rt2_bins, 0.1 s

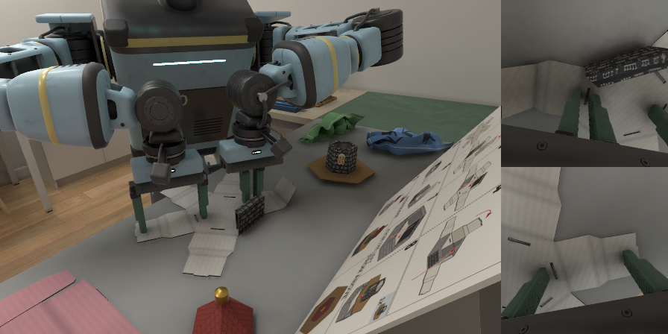R 443 -112 15, 0 -2 -100, 2 -100 2, 99. L 442 43 21, 0 -1 -100, 0 -100 1, 13. Base. Camera 919 -150 337, -84 33 -44, 38 93 -1

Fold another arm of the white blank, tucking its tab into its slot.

0 128 128 128 128 128 128 23 128 129 127 128 128 128 225 128 128 128
